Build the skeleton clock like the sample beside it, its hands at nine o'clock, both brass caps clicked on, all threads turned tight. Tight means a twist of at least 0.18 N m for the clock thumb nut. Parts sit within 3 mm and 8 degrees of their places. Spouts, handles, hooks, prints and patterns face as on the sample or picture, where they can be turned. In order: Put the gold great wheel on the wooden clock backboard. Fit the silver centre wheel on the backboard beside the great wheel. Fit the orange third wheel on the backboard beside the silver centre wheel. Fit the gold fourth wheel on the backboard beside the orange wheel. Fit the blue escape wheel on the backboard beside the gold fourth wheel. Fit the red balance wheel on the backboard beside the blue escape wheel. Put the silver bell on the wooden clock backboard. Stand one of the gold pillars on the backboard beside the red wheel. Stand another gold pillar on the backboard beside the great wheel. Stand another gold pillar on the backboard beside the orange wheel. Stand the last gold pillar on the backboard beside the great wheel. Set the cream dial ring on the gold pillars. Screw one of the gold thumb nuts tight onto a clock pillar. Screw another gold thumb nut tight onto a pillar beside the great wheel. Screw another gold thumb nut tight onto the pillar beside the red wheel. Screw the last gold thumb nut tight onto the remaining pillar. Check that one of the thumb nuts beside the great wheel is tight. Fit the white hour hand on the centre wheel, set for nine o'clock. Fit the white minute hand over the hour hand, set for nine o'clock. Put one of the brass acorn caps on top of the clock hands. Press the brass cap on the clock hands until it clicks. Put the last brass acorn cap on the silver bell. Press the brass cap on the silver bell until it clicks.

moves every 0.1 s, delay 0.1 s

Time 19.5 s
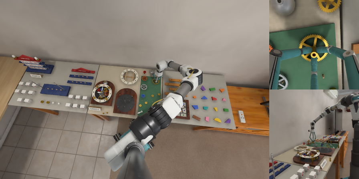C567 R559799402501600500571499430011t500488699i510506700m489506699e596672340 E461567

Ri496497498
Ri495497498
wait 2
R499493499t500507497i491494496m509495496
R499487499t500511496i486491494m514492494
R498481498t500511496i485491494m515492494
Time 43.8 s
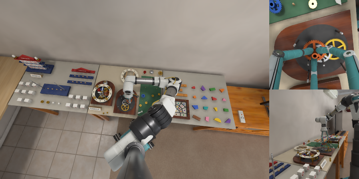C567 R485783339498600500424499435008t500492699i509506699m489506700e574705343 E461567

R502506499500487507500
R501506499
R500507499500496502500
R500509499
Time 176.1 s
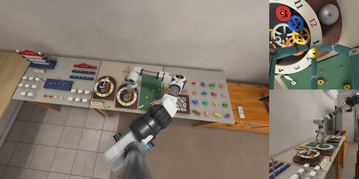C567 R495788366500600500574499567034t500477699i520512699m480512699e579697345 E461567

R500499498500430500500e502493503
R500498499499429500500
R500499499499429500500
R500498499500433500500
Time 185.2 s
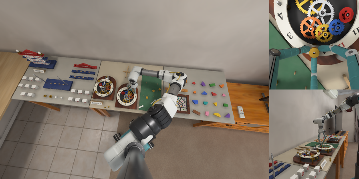C567 R495788365500600500469500595022t500483700i516509701m485509701e579693347 E461567

R499499499500553500500t500510496i484492494m512492495
R499499498500565500500t500511496m511491495
R499499498500570500500i487493495
R499499498500571500500
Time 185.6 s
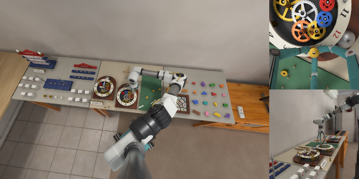C567 R495788365500600500532500595020t500484699i514508700m486509700e579695345 E461567

R499499498500571500500e502511492
R499498498501570500500
R500499498501570500500i487491495m512490495
R499499498500570500500i488492495m511490495
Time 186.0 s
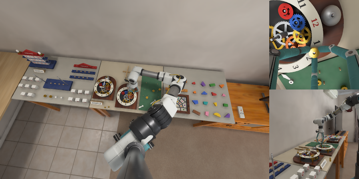C567 R495788365500600500589500545020t500484699i514509700m486509700e580698343 E461567

R500499498500571500500i487491495
R499499499500571500500t500512496i485490494m513489494
R499499499500571500500t500511497i487491495m511490495
R499499499500571500500t500510497i488492495m510490496e500515489
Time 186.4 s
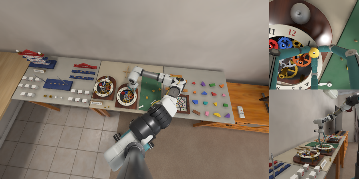C567 R495788365500600500592500460020t500484699i514508700m487509699e580702341 E461567

R500499499500571500500t500511496i486491494m511489495
R500499498500570500500t500513496i484490494m513488494
R500499499500570499500t500514495i482489493m514487493
R499498499500571499500t500510497i488492496m509490496e496521484
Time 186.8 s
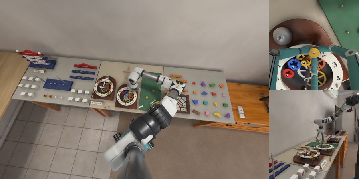C567 R495789365500600500528500404020t500484699i514508700m487509699e579708337 E461567

R499499499501571499500
R500499499501571500500
R500499499501570500500
R500499499500570500500
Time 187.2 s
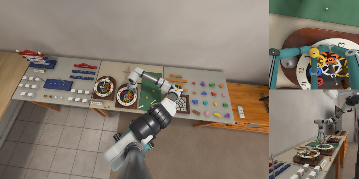C567 R495789365500600500444500417020t500484699i514508700m486508699e577716331 E461567

R500499499500570500500e489527477
R500499498500571500500
R500499498501569500500
R500499498500560499500
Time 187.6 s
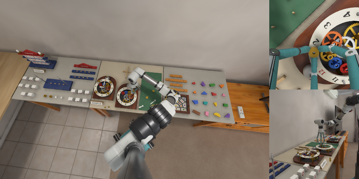C567 R495789366500600500400500490020t500484699i514508700m486508699e574725323 E461567

R500499498500549499500e484521479
R499498499500542500500e471531468
R500499499501534500500t500513496i486490494m513488494e463535461
R500499498t500511497i489492496m510490496
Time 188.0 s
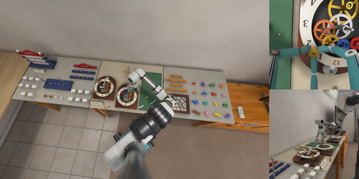C567 R495789366500600500419500559020t500483699i514508700m486508699e562738310 E461567

R500499498501508499500t500512496i488491495m511489495
Rt500513496i486489494m514488494
Rt500512496i488490495m512489494
R500499498500500500500t500511497i490491496m510490496
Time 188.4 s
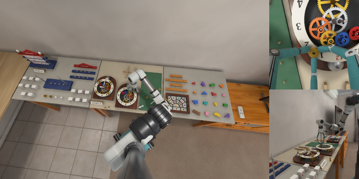C567 R495789366500600500427500568020t500484699i514508700m486508699e560741307 E461567

R500499498500499500500t500506498i494495498m506494498
R500499498500496500500t500501500i499500500m501499500
R500499498500490500500t500499500i501500500m499500500
R500499498500482500500t500498500i501500500m499501500
R500499499500470500500t500498500i502500500m499501500
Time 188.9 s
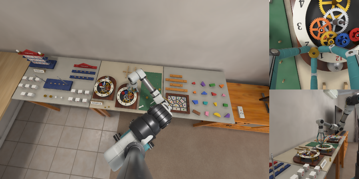C567 R495789366500600500422500563023t500482699i515510700m484509700e561740309 E461567

R500499499500454500500t500497500i502501500m499501500
R499498500500441500500t500496500i505502500m497502500e534464537
R500498499500434500500e537453545
R501498499500433500500
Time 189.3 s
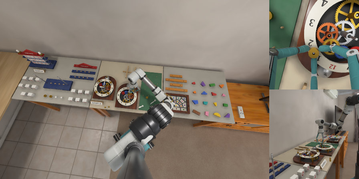C567 R495789366500600501400500509030t500478699i518511700m482510700e571729321 E461567

R501499498499433500500i501500499
R500499498499432500500
R500498498499432500500
R499498499500432500500
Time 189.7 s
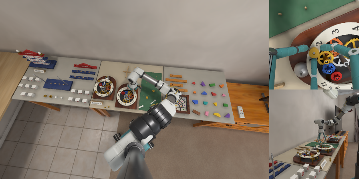C567 R495789366501600500427501431033t500477699i520511699m480511700e577717330 E461567

R500499499500432500500
R500499499500432500500
R500498499499432500500
R500498499499432500500e505483511
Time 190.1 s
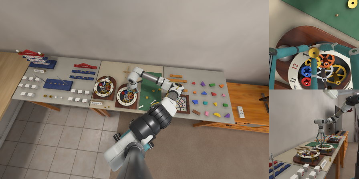C567 R495789366501600501504501400033t500477699i520511699m480511700e579709336 E461567

R500499498499432500500
R500499498500432500500
R500499499500432500500
R499498499500432500500
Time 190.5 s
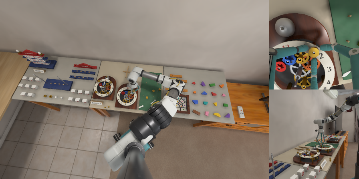C567 R495789365501600500577500437033t500477699i520511699m480511700e579704340 E461567

R499498499499432500500
R500499499500432500500
R500499498499432500500
R500499498500432500500
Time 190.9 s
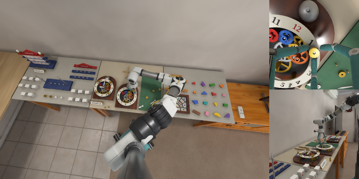C567 R495789366501600500600499505033t500477699i520511699m480511700e579700343 E461567

R500498499500432500500
R500499498500432500500
R500498498499432500500
R500499499499432500500e501494503
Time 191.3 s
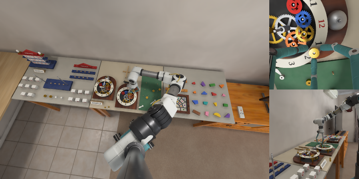C567 R495789365501600501553499585033t500477699i520511699m480511700e579695345 E461567

R499499499499432500500
R499499498500442500500
R499498499500464500500
hold
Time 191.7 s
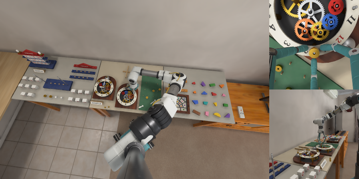C567 R495789365500600500479500598033t500477699i520511699m480511700e579694346 E461567

hold
hold
hold
R500499498500502500500t500505500i496498500m505497499
R500499498500503500500
